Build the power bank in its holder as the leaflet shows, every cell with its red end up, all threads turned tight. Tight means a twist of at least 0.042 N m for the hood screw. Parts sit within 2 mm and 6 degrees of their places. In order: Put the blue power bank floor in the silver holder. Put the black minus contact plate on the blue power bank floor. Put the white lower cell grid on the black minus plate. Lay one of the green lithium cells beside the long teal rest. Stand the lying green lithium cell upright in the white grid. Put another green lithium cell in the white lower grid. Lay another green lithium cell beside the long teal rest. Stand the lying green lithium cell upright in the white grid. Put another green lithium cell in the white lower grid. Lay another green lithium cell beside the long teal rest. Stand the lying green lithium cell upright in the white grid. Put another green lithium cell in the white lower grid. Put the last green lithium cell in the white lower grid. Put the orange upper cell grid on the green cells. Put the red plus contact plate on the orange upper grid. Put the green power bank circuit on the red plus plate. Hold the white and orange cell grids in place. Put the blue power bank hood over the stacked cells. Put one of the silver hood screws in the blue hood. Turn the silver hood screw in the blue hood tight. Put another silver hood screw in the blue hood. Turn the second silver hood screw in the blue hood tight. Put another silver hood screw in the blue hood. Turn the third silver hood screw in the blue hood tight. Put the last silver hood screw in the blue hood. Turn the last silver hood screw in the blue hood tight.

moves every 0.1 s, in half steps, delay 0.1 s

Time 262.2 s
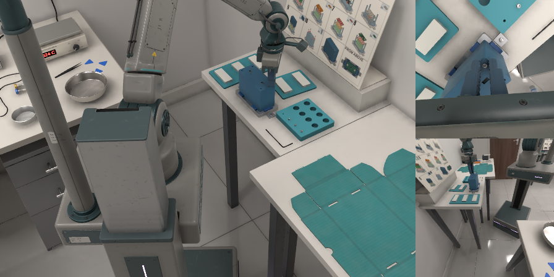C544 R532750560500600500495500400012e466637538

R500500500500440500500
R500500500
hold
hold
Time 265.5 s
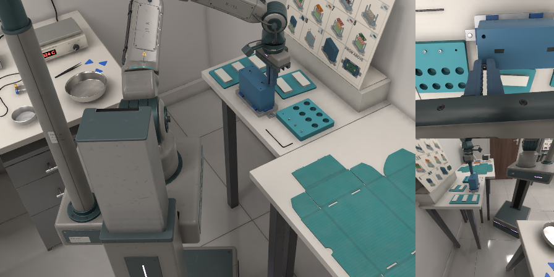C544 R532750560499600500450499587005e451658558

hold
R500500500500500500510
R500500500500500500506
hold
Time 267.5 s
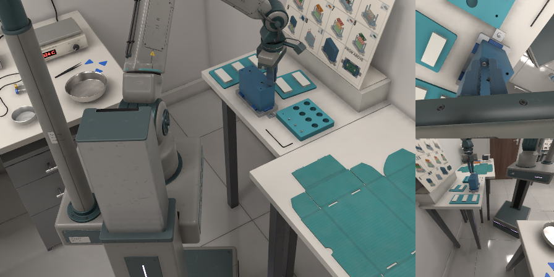C544 R532748560500600500471500404011e464638539

R500498500500394500500
R498496501500394500500
R500496500500394500500
R500496500500394500500
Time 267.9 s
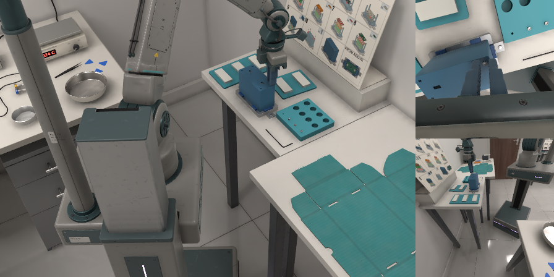C544 R532748560500600501546500411011e469634532

R501498502500394500500
R500498500500394500500e519490475
R500496500500394500500
R500496500500402500500
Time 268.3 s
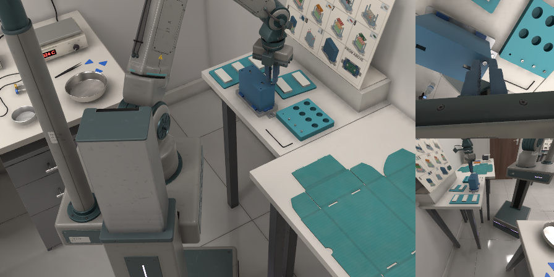C544 R532747560500600501595500469011e474631527

R500498500500436500500
hold
hold
hold
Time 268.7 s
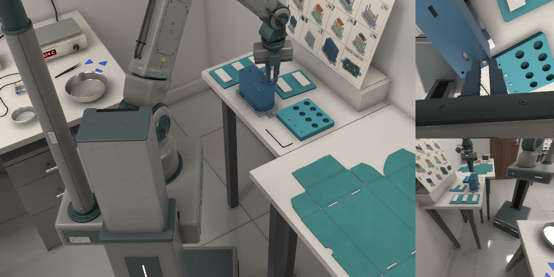C544 R532747560500600501600500506011e476630524

R501494497500496500500
R504490494500490500500
R511492482500480500500
R518500472500474500500
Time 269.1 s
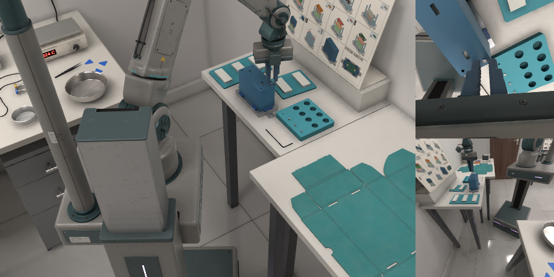C544 R533746559500600501599500511011e476629523

R522510463500468500500
R522516463500464500503
R522522463500464500500
R521526466500464500500
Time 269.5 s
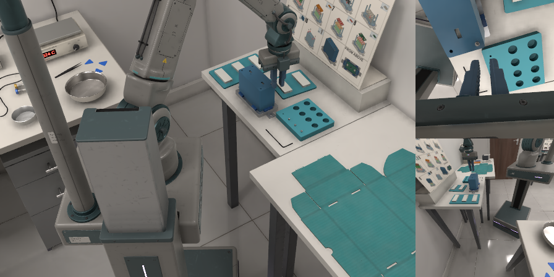C544 R538748552500600501594500535014e482630519

R520530467500464500500
R519532469499464498500
R516536473499462498500
R515538475500462500500
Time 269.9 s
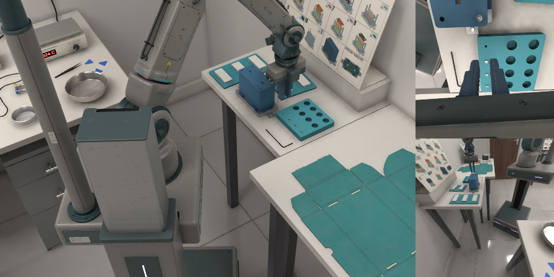C544 R542754545500600500581500558014e488632517

R512540479500464500500
R510540484500466500500
R507536490500470500500
R506532493500476500500
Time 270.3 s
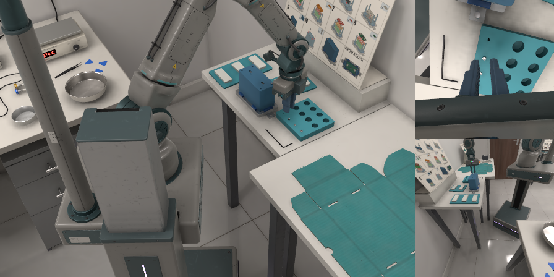C544 R545763541500600500564500577014e496636516

R503522496500484500500
R500514500499490498500
R500506500499494498500
R499502498500498500500
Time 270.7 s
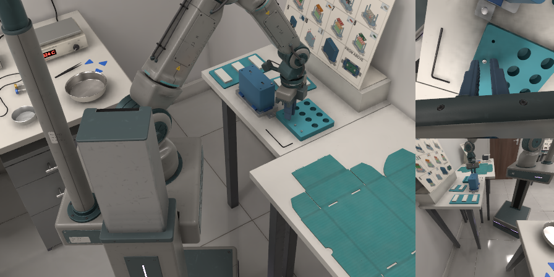C544 R545767541501600500555500584014e498638516

R500500500
hold
hold
hold
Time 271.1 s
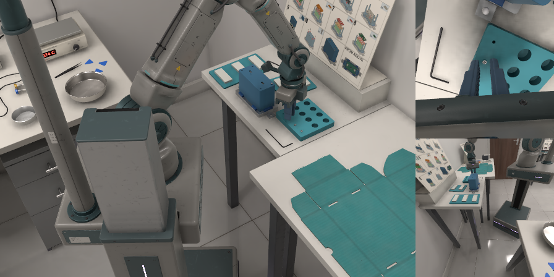C544 R545767541500600500554500584014e498638516

R500506500
R500512500
R500516500
R500512500
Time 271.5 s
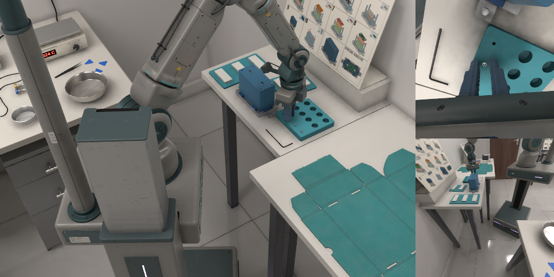C544 R545769541500600500554500584014e499639517

R500506500
R500502500
hold
hold
R500500500500500500486
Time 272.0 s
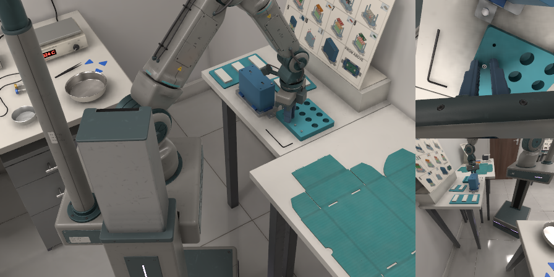C544 R545770541500600500554500584014e500639517

hold
hold
hold
R500496500
R500484500e489490501
